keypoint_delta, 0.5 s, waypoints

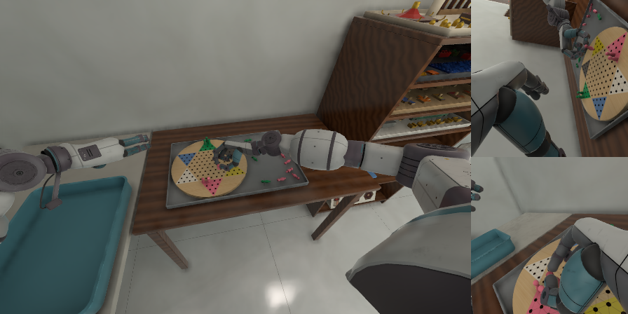R -75 578 494, -64 59 -50, -68 -12 73, 0, tips 24 44 134, 27 72 136, 9 56 80. L -372 417 422, -11 66 75, -92 22 -32, 119, tips 21 14 152, 30 -130 154, 6 -130 154. Base. Camera 684, 0 72 69, 100 0 0

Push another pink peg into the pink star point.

R480534495488456475488461476t501506497i501493496m500500500 L500500500t500500500i500500500m500500500 B500500500
